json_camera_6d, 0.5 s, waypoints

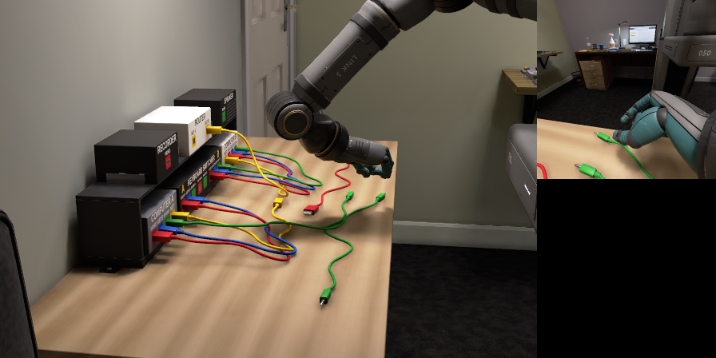R 183 -10 1271, 26 48 84, 94 9 -34, 8, tips 12 25 104, 13 54 105, 6 36 62. Base. Camera 1165, -1 -96 -28
{"arm": {"position": [0.183, -0.010, 1.271], "rotation": [0.237, -0.872, 0.429, 0.936, 0.086, -0.341], "gripper": 0.008, "thumb": [0.012, 0.025, 0.104], "index": [0.013, 0.054, 0.105], "middle": [0.006, 0.036, 0.062]}, "base": [0.000, 0.000, 0.000]}

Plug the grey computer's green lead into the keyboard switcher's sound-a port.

{"arm": {"position": [0.196, 0.027, 1.315], "rotation": [0.307, -0.864, 0.398, 0.891, 0.113, -0.440], "gripper": 0.008, "thumb": [0.012, 0.025, 0.104], "index": [0.013, 0.053, 0.105], "middle": [0.005, 0.036, 0.062]}, "base": [0.000, 0.000, 0.000]}
